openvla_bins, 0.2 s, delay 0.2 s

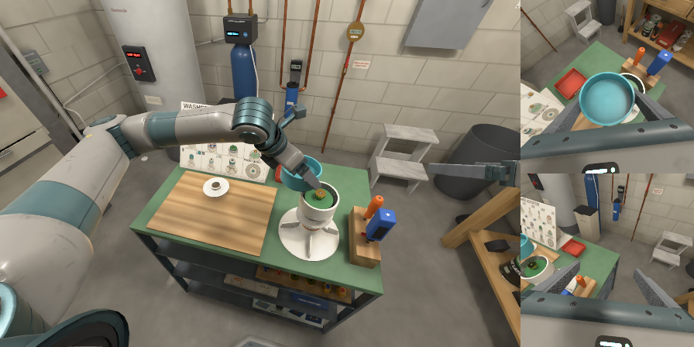R 487 -13 516, -18 -10 98, 98 -3 17, 128. L 117 -4 599, 51 37 78, 54 57 -62, 111. Base. Camera 706, 0 -70 -72

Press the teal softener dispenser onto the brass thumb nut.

128 128 128 128 128 128 255 136 138 132 129 130 128 201 128 128 128
